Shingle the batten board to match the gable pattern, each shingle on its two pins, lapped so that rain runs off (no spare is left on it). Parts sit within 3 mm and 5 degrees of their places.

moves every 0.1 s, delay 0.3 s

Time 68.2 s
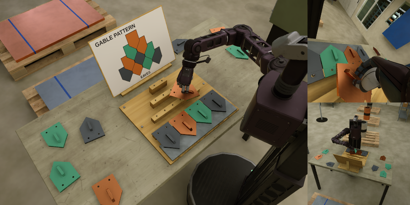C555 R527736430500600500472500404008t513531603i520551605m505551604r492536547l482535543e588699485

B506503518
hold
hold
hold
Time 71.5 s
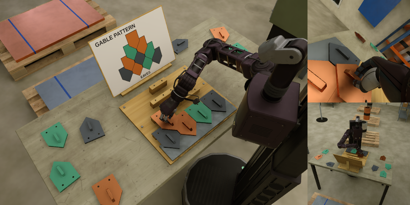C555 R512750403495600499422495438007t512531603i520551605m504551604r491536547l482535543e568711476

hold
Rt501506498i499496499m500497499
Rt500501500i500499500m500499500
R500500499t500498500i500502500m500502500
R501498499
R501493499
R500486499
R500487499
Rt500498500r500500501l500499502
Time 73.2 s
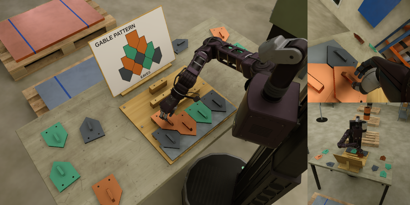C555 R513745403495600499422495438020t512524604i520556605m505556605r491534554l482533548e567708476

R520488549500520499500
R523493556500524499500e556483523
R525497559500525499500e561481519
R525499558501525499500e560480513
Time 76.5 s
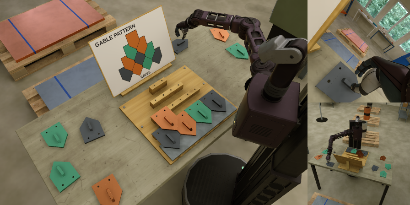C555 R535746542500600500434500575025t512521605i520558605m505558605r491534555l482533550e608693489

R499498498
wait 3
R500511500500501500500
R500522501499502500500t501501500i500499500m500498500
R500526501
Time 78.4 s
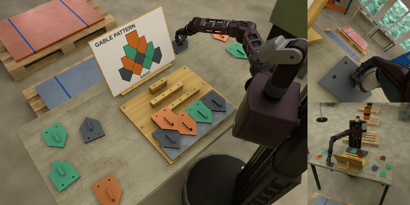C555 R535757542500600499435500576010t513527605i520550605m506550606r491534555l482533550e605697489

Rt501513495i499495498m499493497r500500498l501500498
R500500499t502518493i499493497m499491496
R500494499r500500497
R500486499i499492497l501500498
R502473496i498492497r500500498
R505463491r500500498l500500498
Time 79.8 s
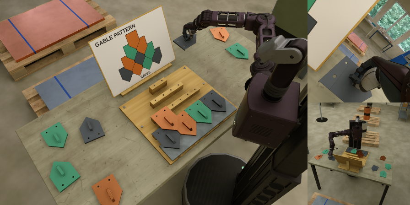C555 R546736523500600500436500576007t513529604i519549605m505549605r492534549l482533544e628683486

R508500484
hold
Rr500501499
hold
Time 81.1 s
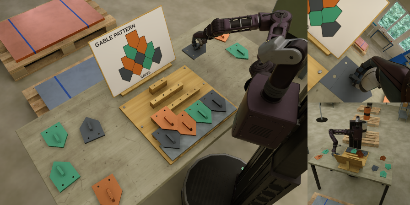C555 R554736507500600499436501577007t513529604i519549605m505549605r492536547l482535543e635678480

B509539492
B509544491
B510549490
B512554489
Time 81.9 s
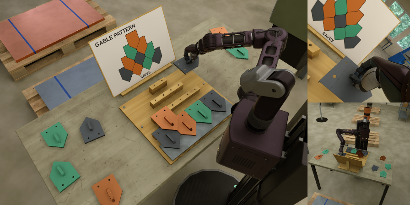C555 R539736478500600499440501580007t513529604i519549605m505549605r492536547l482535543e619678447

B515569486
B516570486
Rt500515495 B516572485
B516572485
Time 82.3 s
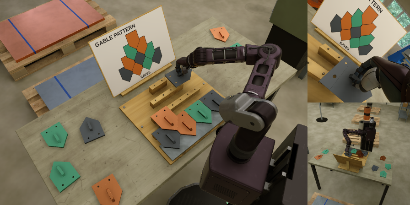C555 R525736453500600499444501583007t513529604i519549605m505549605r492536547l482535543e605678422

B516571486
B516571486
B516570486
B515567486
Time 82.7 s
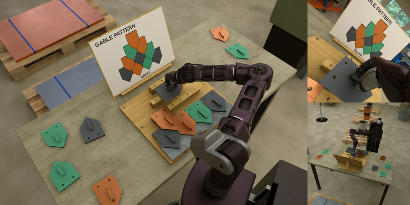C555 R513736433500600499447501585007t512529604i519549605m505549605r492536547l482535543e590678395

B514564487
B513562487
B513558488
B512554489
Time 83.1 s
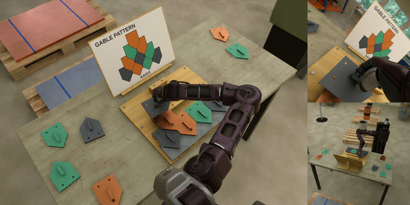C555 R498736412500600499450501587007t512529604i519549605m505549605r492536547l482535543e574678371

B511548491
B509544491
B508539492
B507533493
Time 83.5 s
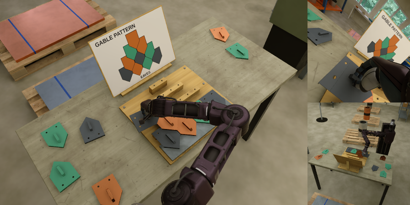C555 R485736394500600499454501589007t512529604i519549605m505549605r492536547l482535543e560678352

B506527495
B505522496
B503515497
B502508498
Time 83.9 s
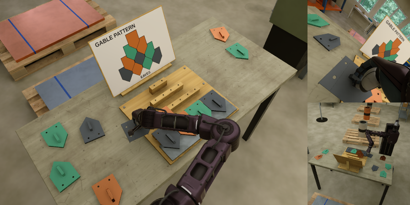C555 R479736385500600499455501589007t512529604i519549605m505549605r492536547l482535543e552678340

hold
hold
hold
hold
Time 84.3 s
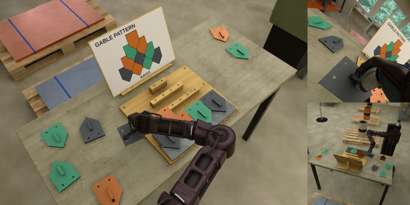C555 R476736383500600499456501590007t512529604i519549605m505549605r492536547l482535543e549678337

hold
hold
hold
R508499505500506500500
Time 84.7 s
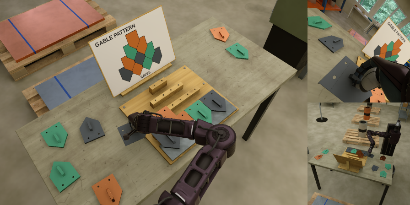C555 R476736382500600499456501590007t512529604i519549605m505549605r492536547l482535543e549678337

R518499512500514500500
R531500521500523500500
R541500528500529501500
R550499534500535501500
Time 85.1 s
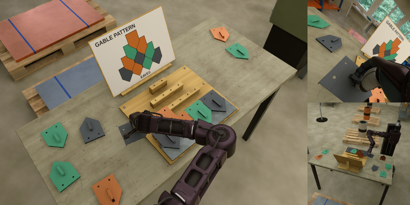C555 R480736385500600499464501593007t512529604i519549605m505549605r492536547l482535543e550678337

R555499537500540500500
R556500538500542500500
R556500539501542500500
R555502538501541500500
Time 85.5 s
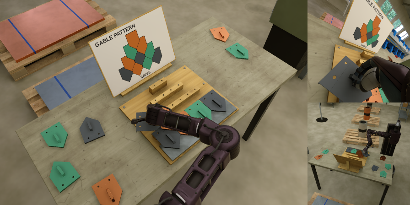C555 R499736398498600499510501599007t512529604i519549605m505549605r492536547l482535543e551676335

R553506536501539500500
R542513528501531500500t502516494i499491497
R528519519501521499500
R514517509501511499500
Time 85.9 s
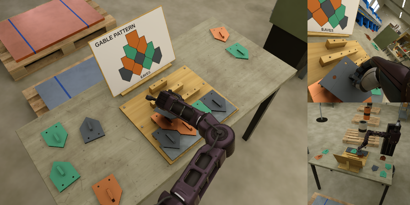C555 R522737414497600501563501578007t512529604i519549605m505549605r492536547l482535543e547680339

R504512503
R500505500
R499502499
hold
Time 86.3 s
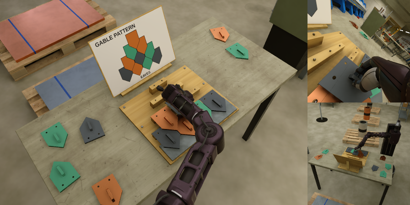C555 R530744419497600502577501564007t512529604i520548605m505549605r492536547l482535543e542684343

hold
hold
R503501499500502499500
R506502500500503499500
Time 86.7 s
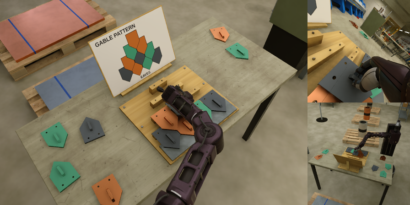C555 R530745419498600502577500564007t512529604i520548605m505549605r492536547l482535543e542684343

R505504500500502499500
R501505499
R499507499
R499507499
R499506499
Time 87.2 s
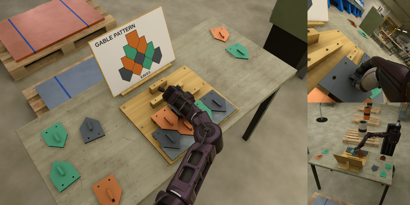C555 R532746420499600502578500562007t512529604i520548605m505549605r492536547l482535543e541685343

R500504499
R500502499
R500501499
hold
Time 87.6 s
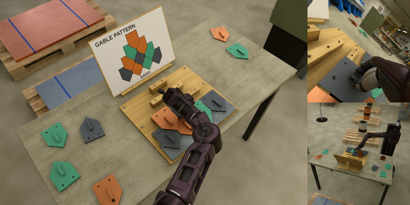C555 R531749420499600502578500562007t512529604i520548605m505549605r492536547l482535543e540686343

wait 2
Rt501508498i499495499m500496499
Rt500501500i500500501m500499500
Rt500498500i500502500m500502500
R499502499t500496500i500504500m500504500
Ri500504499
Rt500497500m500503500
Rt500497500i500503500m500503500
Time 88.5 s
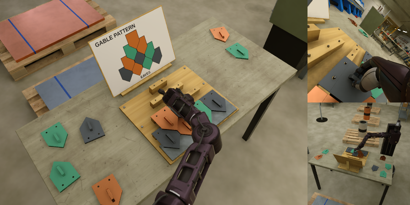C555 R532749420499600502578500562010t512527605i520550606m505550605r492536547l482535543e540686344

Rt500496500i500501500
R499500499
R499497499
R499492499t500497501m500502501
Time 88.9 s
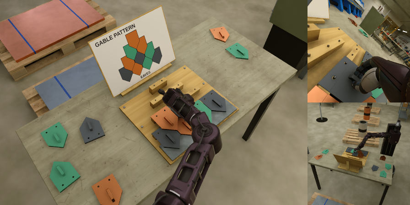C555 R532750420499600502578500562015t513526604i520553605m505553605r492536547l482535543e540686344

R499488499t500500501m500500501r500500501l500500501
R499482499t500497500i500505500m500504500r500499504l501498502
R499475499t500498500r500499503l501499504
R500475499r500499505l500499503
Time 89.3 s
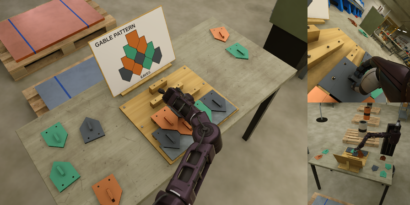C555 R531746420499600502578499562019t512523605i520553605m505555606r492536548l482535543e541685343

R500480499m500501500
R499488499r500500503l500500503
R499495499r500500502
hold
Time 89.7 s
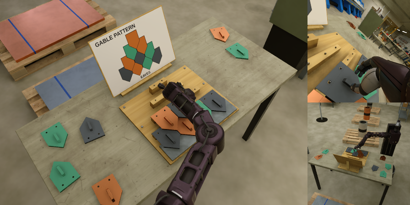C555 R532737420499600502578499562025t512521605i520558605m505558605r492534553l482533547e542683342

Rl500500501
Rr500499501l500500501
R499499499
B500498500
B499495501
B497491502
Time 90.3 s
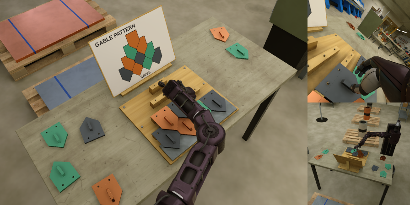C555 R532737420499600502578500562025t512520605i520558605m505558605r492534555l482533550e543683342

B496487502
B496484502
B495480503
B494476504
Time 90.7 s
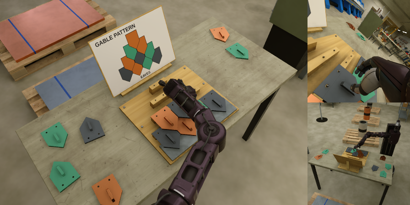C555 R533737422499600502578499562025t512520605i520558605m505558605r492534555l482533550e545683345

B493473504
B492470504
B491467505
B490464506
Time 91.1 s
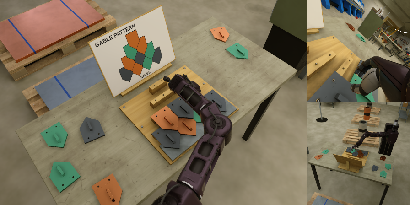C555 R539737429499600502578500563025t512520605i520558605m505558605r492534555l482533550e551683352

B490461506
B489457507
B489455507
B488453507
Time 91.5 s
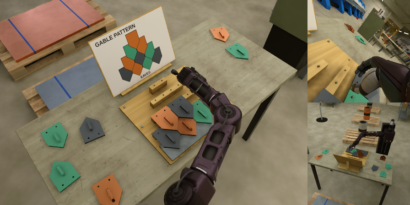C555 R548737440499600502576499564025t512520605i520558605m505558605r492534555l482533550e562683363

B487450508
B486448508
B486446508
B486445509
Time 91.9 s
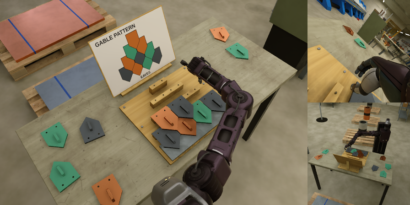C555 R560737455499600502575500566025t512520605i520558605m505558605r492534555l482533550e575683378

B485442510
B485442509
B485440509
B484439509
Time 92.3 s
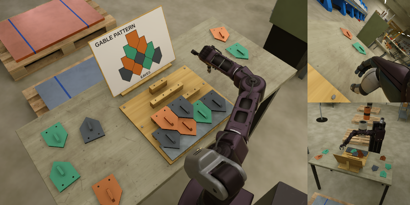C555 R573737473499600502573499568025t512520605i520558605m505558605r492534555l482533550e590683397

B484439510
B484437510
B484438510
B484438510
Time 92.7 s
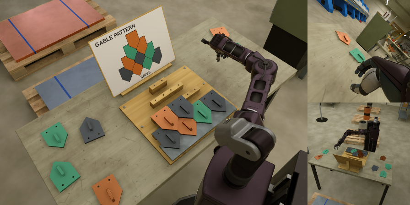C555 R588737496499600502571500571025t512520605i520558605m505558605r492534555l482533550e606683417

B484437510
B484438509
B484438509
B484439509
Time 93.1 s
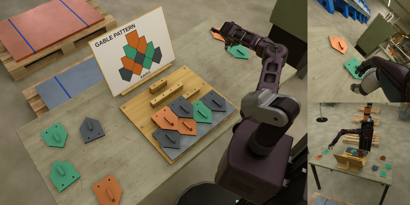C555 R600737514499600502569500572025t512520605i520558605m505558605r492534555l482533550e622683439

B485441509
B485441509
B485443509
B486444509
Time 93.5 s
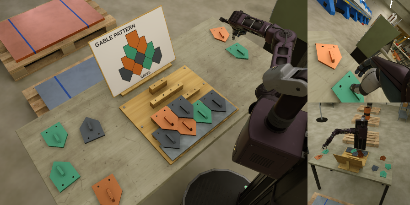C555 R613737535499600502567500574025t512520605i520558605m505558605r492534555l482533550e637683460

B486446509
B486447508
B487450508
B488453507
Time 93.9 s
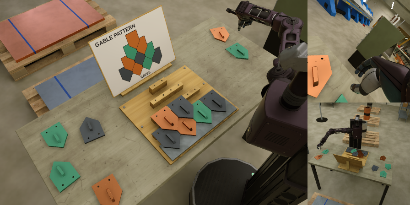C555 R624737554499600502565500576025t512520605i520558605m505558605r492534555l482533550e650683480

B489456507
B489458507
B490461506
B491464505
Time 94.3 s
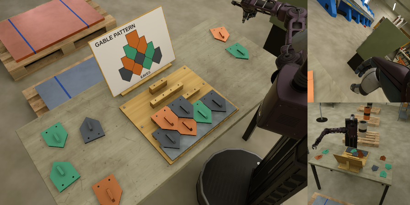C555 R634737573499600502563500578025t512520605i520558605m505558605r492534555l482533550e661683498

B491467505
B492470505
B493473504
B494477504
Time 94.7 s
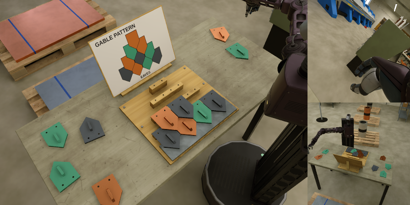C555 R640737584499600502562500578025t512520605i520558605m505558605r492534555l482533550e669683511

B495481503
B496484503
B497488502
B498492501
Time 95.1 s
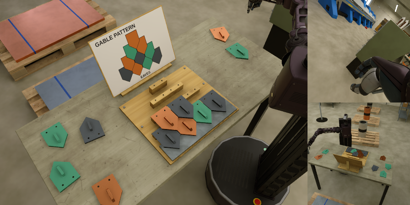C555 R645737594498600502561500579025t512520605i520558605m505558605r492534555l482533550e674683520

B499495500
hold
hold
hold
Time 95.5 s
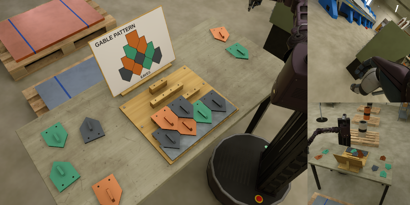C555 R646737596498600502561500579025t512520605i520558605m505558605r492534555l482533550e676683524

R498499489500499500500
R497499477500497500500
R494498463500488500500
R491497454500477500500
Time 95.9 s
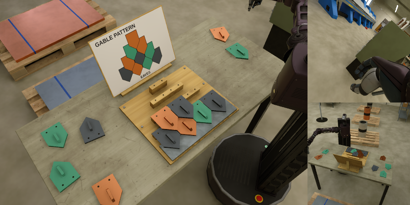C555 R645737595498600502560500580025t512520605i520558605m505558605r492534555l482533550e677682523

R489498452500467500500
R487499456499460500500
R487500462499456499500
R487500467499456499500
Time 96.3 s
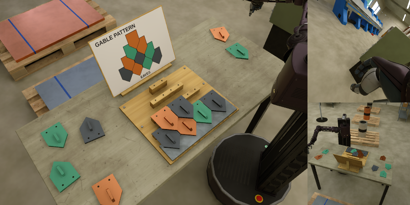C555 R642736576498600502529499596025t512520605i520558605m505558605r492534555l482533550e688673517

R487500468499456500500e518487483
R487499468499456500500e514488485
R487499468500456500500
R487499468500456500500
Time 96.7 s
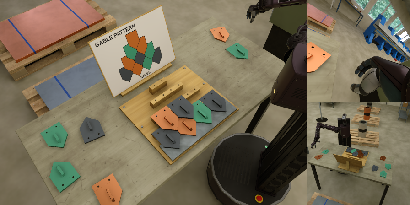C555 R637737564499600500475500597025t512520605i520558605m505558605r492534555l482533550e697665510

R487499470500458500500e496482496
R487499473500461500500e503501498
R487499474500462500500e512523499
R486500470500458501500
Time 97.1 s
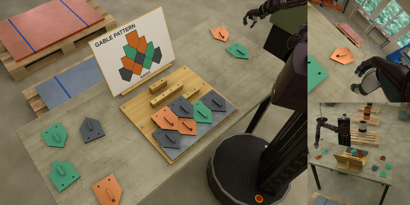C555 R632736551500600499424501565025t512520605i520558605m505558605r492534555l482533550e699658506

R486499468500456501500
R485499467500454500500
R485502468500455500500
R486506469500457500500
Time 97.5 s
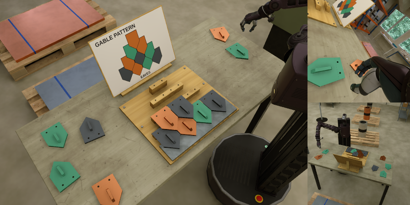C555 R627736538500600500400500507025t512520605i520558605m505558605r492534555l482533550e703668506

R488512473500462500500
R490520480500471500500
R493521487499482500500
R497516494500492500500
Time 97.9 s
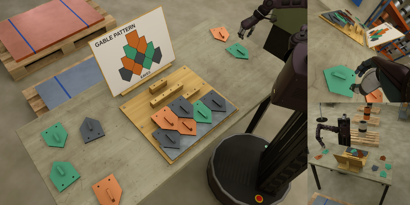C555 R623739528500600501410501457025t512520605i520558605m505558605r492534555l482533550e699676511

R499508498500498500500
R500503499
R499501499
hold
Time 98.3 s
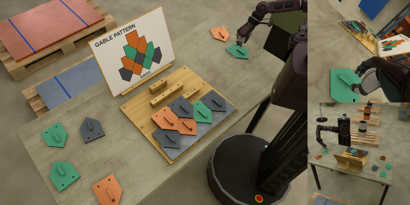C555 R621746525500600500418500443025t512520605i520558605m505558605r492534555l482533550e694678514

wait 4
R499500500
hold
hold
R499501499
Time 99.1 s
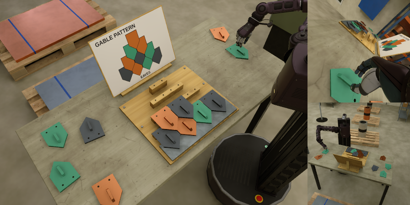C555 R621746525500600500418500443025t512520605i520558605m505558605r492534555l482533550e694678514

R499510496
R498519494t500502500
R498524496t501507499i500498500m500497499
R498523498t500503500i500496500m500496500
R499517499t500504499i500498500m500498500
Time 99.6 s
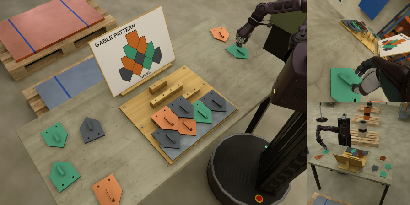C555 R621749524500600500418500443025t512520605i520558605m505558605r492534555l482533550e693679515

R500510499t500499500i500498500m500499500
R500504499t500505499i500498500m500498500
Rt500498500i500501500m500501500
Rt500504499i500498499m500498499
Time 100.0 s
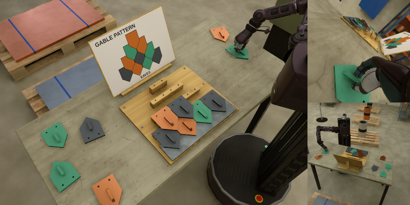C555 R621757524500600500418500443018t513525604i520555605m505555605r492534555l482533550e691680517

Rt501508498i499495499m500495499r500500498l501500498
Rt501514496i499492499m500492498
Ri499494499m500494498r500500497
R499495499t501512496i499494498m500495498l500500498
